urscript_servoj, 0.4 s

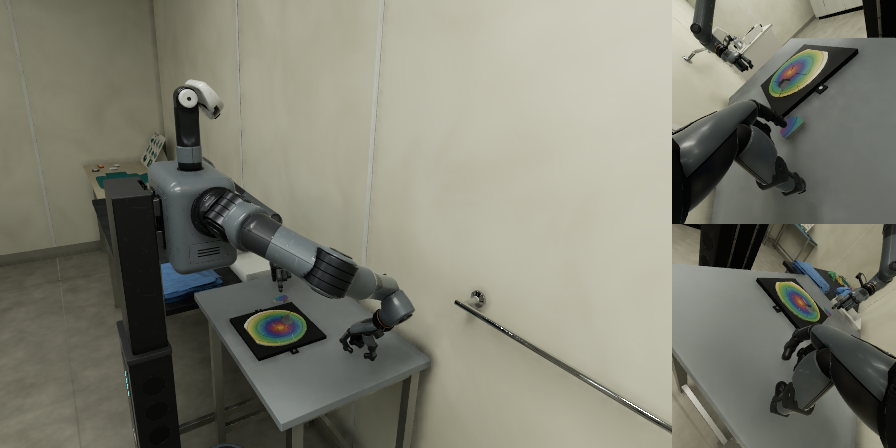R joints 39 75 -68 97 119 -61 -99, 425 -302 48, 0 0 -100, -34 94 0, 20, tips 17 21 108, 26 71 109, 6 44 75, -13 41 66. L joints 42 77 -76 107 121 -41 -84, 413 231 42, 0 -7 -100, 8 99 -7, 56, tips 17 2 123, 28 -98 125, 6 -44 75, -13 -40 67. Torso joints 804. Base. Camera -241 -1179 854, 51 79 -34, 85 -53 4
servoj([0.6833, 1.3135, -1.1788, 1.6955, 2.0826, -1.0605, -1.7266]) # right
rq_move(203) # right
set_thumb([0.017, 0.021, 0.108]) # right
set_index([0.026, 0.071, 0.109]) # right
set_middle([0.006, 0.044, 0.075]) # right
set_ring([-0.013, 0.041, 0.066]) # right
servoj([0.7354, 1.3356, -1.3221, 1.8694, 2.1168, -0.7161, -1.4631]) # left
rq_move(106) # left
set_thumb([0.017, 0.002, 0.123]) # left
set_index([0.028, -0.098, 0.125]) # left
set_middle([0.006, -0.044, 0.075]) # left
set_ring([-0.013, -0.040, 0.067]) # left
set_torso([0.804])
set_base([0.000, 0.000, 0.0000])

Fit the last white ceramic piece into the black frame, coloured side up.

servoj([0.6827, 1.3135, -1.1786, 1.6947, 2.0833, -1.0606, -1.7282]) # right
rq_move(202) # right
servoj([0.7985, 1.3700, -1.4625, 2.0159, 1.8840, -0.4614, -1.0659]) # left
rq_move(179) # left
set_thumb([0.017, -0.015, 0.108]) # left
set_index([0.026, -0.077, 0.110]) # left
set_ring([-0.013, -0.040, 0.066]) # left
set_base([0.000, 0.000, 0.0001])
